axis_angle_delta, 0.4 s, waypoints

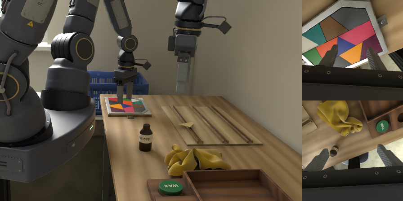R 445 -27 1046, 0 0 -100, 0 -100 0, 110. L 190 422 852, 0 0 -100, -24 -97 0, 65. Base. Camera 500 -892 1244, -15 95 -28, 98 17 7

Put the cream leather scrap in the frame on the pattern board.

right position: 0.0 0.0 0.0; rotation: 0.53 -0.85 0.00 0.1
left position: 13.8 -5.9 0.2; rotation: -0.07 -0.02 -1.00 3.7
base: 0.0 0.0 0.0
